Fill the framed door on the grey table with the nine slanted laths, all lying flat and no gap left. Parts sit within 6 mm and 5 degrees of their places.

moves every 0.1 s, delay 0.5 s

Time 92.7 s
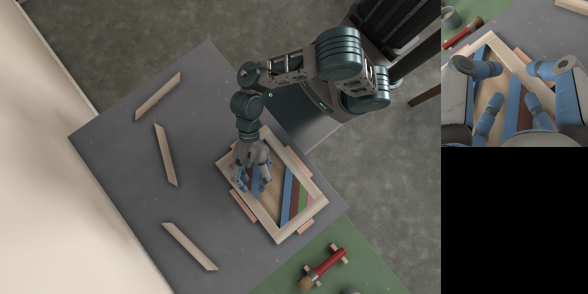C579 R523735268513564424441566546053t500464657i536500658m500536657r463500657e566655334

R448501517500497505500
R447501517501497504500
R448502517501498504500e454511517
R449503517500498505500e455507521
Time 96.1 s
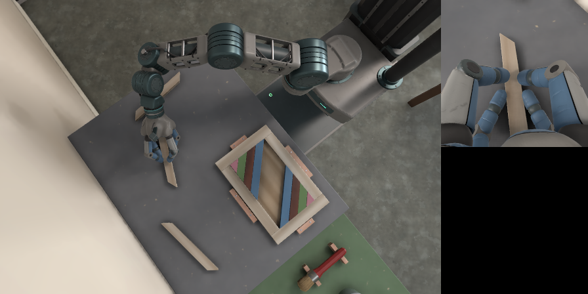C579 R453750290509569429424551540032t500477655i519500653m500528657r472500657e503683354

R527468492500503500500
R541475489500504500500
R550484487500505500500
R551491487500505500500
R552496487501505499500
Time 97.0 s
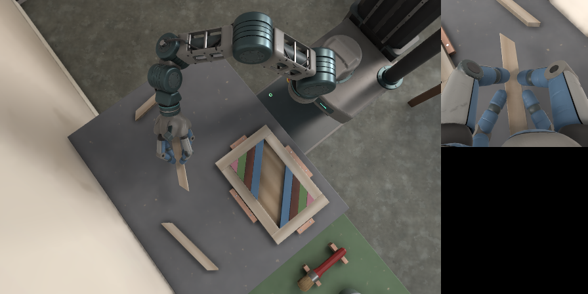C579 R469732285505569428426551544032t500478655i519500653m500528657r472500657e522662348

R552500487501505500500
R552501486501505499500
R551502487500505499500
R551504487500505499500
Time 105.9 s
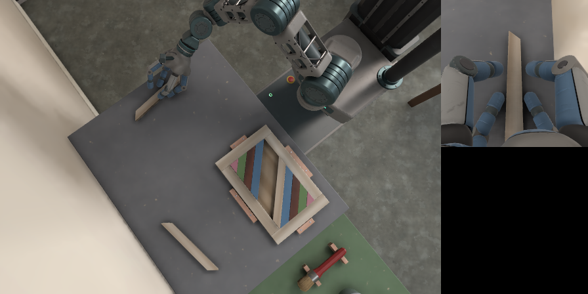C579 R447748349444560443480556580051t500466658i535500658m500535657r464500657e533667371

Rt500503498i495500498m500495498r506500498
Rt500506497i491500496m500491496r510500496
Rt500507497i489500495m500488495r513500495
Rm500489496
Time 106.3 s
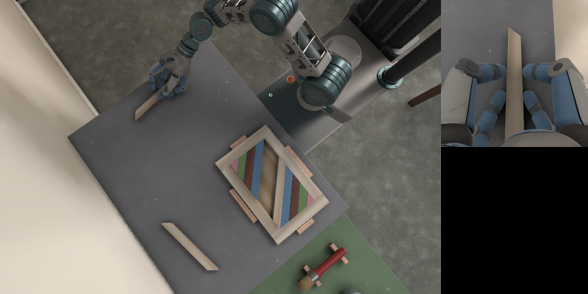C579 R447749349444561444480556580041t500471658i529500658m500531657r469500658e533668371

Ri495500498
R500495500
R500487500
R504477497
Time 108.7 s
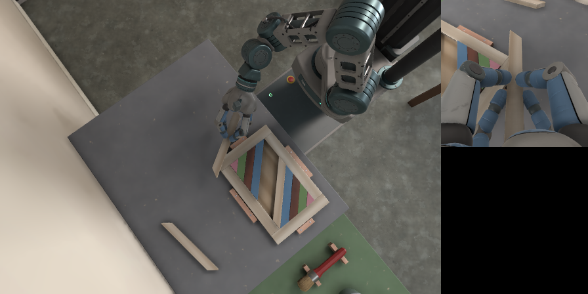C579 R509731303475563427447554565029t500481654i516500652m500529656r472500657e572647346

R526511481500494500500
R518512487500496500500
R509511493
R503509498
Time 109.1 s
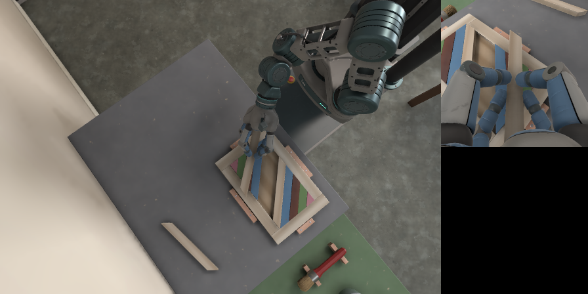C579 R528733289485564425439554558029t500481654i516500652m500529656r472500657e582644341

hold
hold
hold
hold
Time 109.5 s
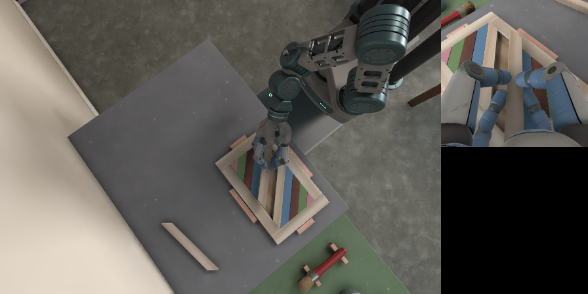C579 R538737282491564424435554553029t500481654i516500652m500529656r472500657e585644339

R499500501
R499499501
hold
hold
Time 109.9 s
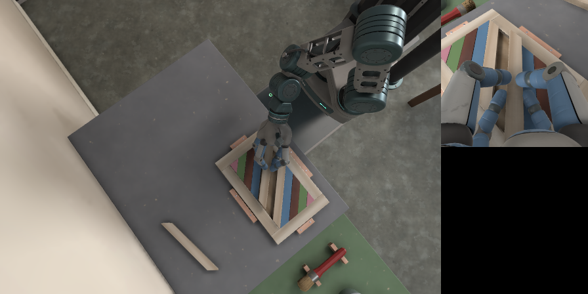C579 R539739282491564424435554553029t500481654i516500652m500529656r472500657e584645339

hold
R500502499501499501500
R500504498501498502500
R501507498
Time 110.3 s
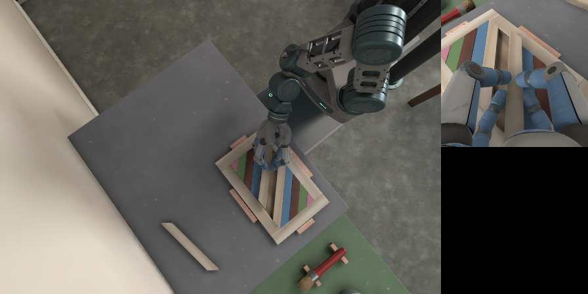C579 R538739282491564424435554553029t500481654i516500652m500529656r472500657e583645339

R500509499e496505503
R500509499
R501508500
R500506499
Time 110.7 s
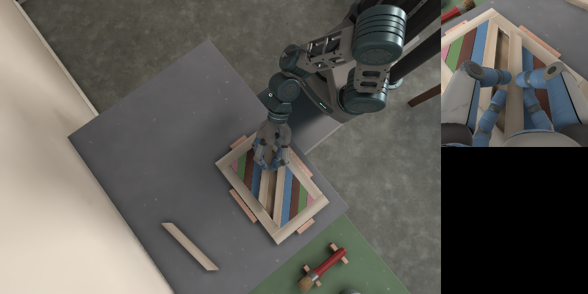C579 R538739282491564424434553553029t500481654i516500652m500529656r472500657e584645339

R500503499i501500500r510500496
R500499498t500496501i505500502m500493498r507500497
Rt500490503i512500504m500499500r500500499
R500497499t500484504i519500505m500506501r492500501
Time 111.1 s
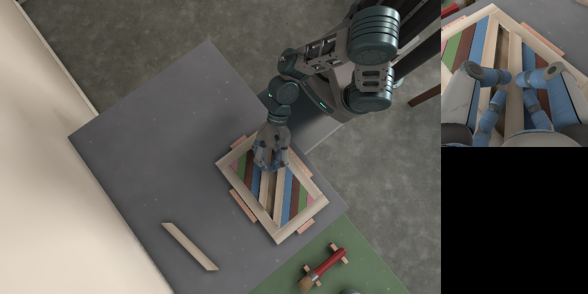C579 R539743281491564424433552552029t500481654i516500652m500529656r472500657e581646339

R500497500m500507501r492500501
Rt500492501i511500502m500507501r492500501
Rm500504500r496500500
R500500500m500501500r499500500
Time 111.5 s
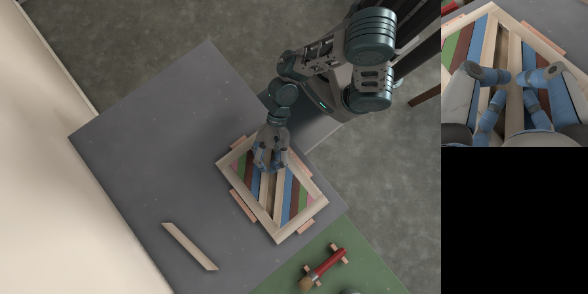C579 R538744280491564424433552552031t500479654i518500653m500529657r472500657e580647339

hold
hold
hold
hold
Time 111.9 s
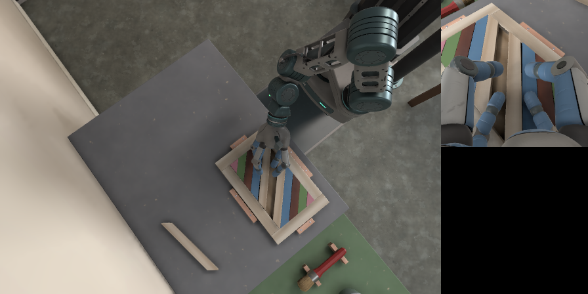C579 R538743280491564424433552552052t500465658i534500657m500536658r464500658e581647339

R501500500
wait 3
R499501486502500506500
R498503472504500512500e518500486
R499504465505501514500e522501483
R499503468505501514500
R497501482503501509500
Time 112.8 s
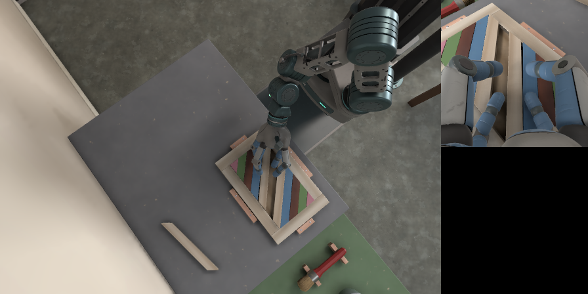C579 R539743280491564424433552552053t500464658i536500658m500536658r464500658e581647339

R497500497
R497500505
R498500505500500501500
R499500504
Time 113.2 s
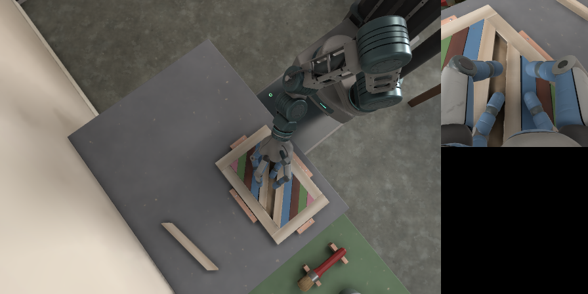C579 R538744270481566428426539555052t500464658i536500658m500535657r464500658e586647335

R500500504
R499500505
R499500504
hold
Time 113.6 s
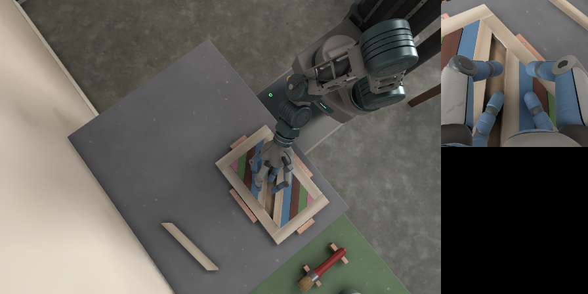C579 R537745268477566429424534556052t500464658i536500658m500536658r464500658e589647332

hold
R501500502
R503498501
R502491500
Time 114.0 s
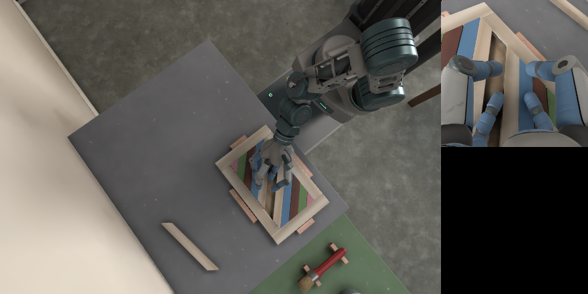C579 R537745269477566429424533556052t500464658i536500658m500536658r464500658e589647333

R498484497500501500500
R485482489499504499500
R473483480498507497500
R463488473498509496500
R458492470497511496500
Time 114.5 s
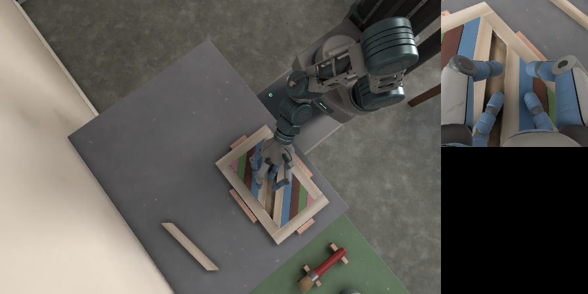C579 R537744270476566429424533556052t500464658i536500658m500536658r464500658e590646333

R456496469496512497500
R455498468496512497500
R455499468496512497500
R455500468496512497500e476517479
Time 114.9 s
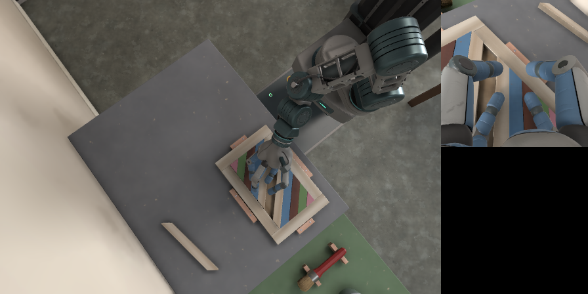C579 R532738265474566429428535560052t500464658i536500658m500536658r464500658e592645332

R455500468496512498500
R457500468495512498500
R455501468495513498500
R455503469495513498500
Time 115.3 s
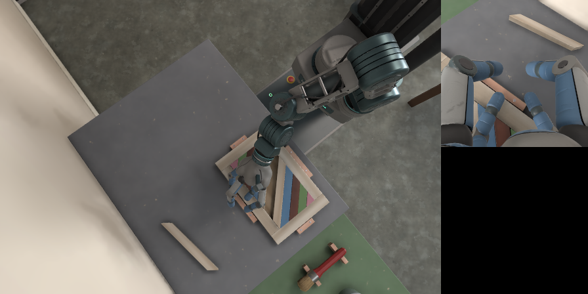C579 R513735252466565431441542569053t500464658i536500658m500536658r464500658e582648324

R459504470496512499500
R463505473496510499500
R469506478496509499500
R475508483497507500500
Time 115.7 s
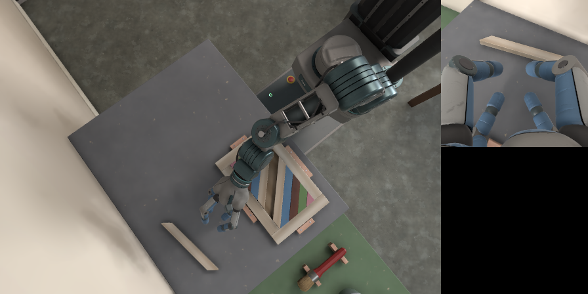C579 R492735236457562435457550576053t500464658i536500658m500536658r464500658e568657312

R485509489498504500500
R493510495499502500500
R497506500
R499502500
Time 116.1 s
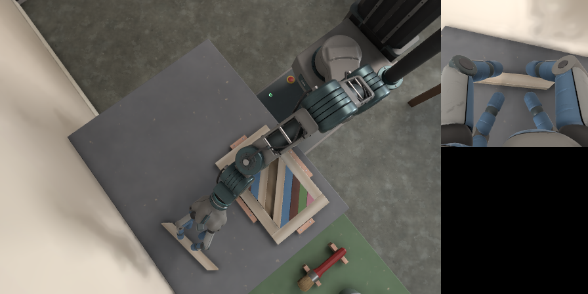C579 R477736225449561439470554578053t500464658i536500658m500536658r464500658e560664305

hold
hold
R498504498
R497508496
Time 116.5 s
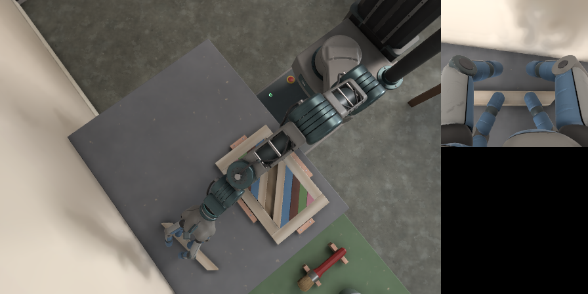C579 R470740220446559440476557579053t500464658i536500658m500536658r464500658e555670300

R496510496
R498510497
R499508498
R500505499500501501500
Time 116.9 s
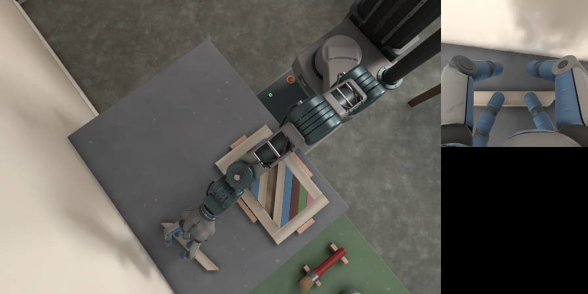C579 R469740220445559440476557579053t500464658i536500658m500536658r464500658e555671300

R501503502500502501500
R504502505500504500500
R507502508500507499500
R511502510500510500500e521497496
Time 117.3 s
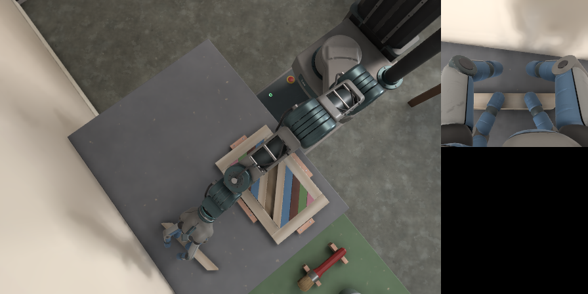C579 R468745218446559440476557579053t500464658i536500658m500536658r464500658e553674298

R515502512500513500500m500502500e527498494
R518502513501516500500r498500501e529495491
R520502514501518499500e530495490
R522502513501518499500m500503501r497500501
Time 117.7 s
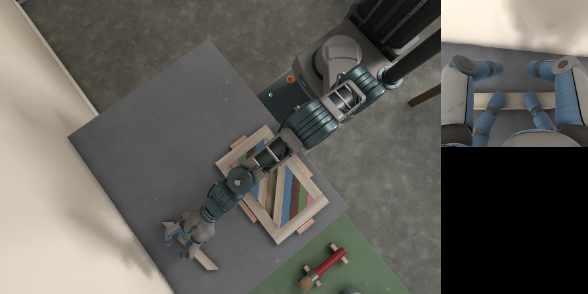C579 R469745219443558443479557579052t500464658i536500658m500535657r465500657e555674298

R523502511501518500500
R523501509501517500500m500504501r496500501
R521501507500516500500
R518501506500514500500m500504501
